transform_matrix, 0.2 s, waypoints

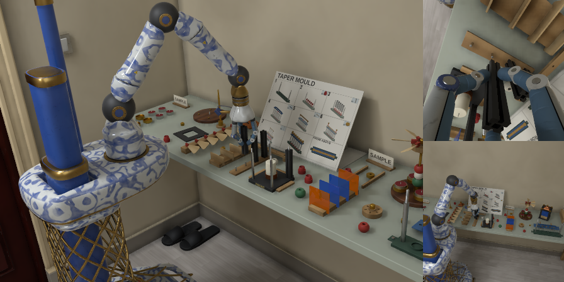R 439 -200 113, 4 0 -100, 100 2 4, 14, tips 0 -13 145, 14 7 146, -14 7 146. Base. Camera -662 -1449 891, 55 72 -42, 77 -63 -8
matrix: -0.021 0.999 0.036 0.439 1.000 0.021 0.001 -0.200 0.000 0.036 -0.999 0.113; gripper: 0.014; thumb: 0.000 -0.013 0.145; index: 0.014 0.007 0.146; middle: -0.014 0.007 0.146
base: 0.000 0.000 0.000

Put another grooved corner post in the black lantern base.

matrix: -0.021 0.999 0.034 0.439 1.000 0.021 0.002 -0.202 0.002 0.034 -0.999 0.163; gripper: 0.000; thumb: 0.000 -0.002 0.139; index: -0.005 -0.001 0.136; middle: 0.004 -0.001 0.136
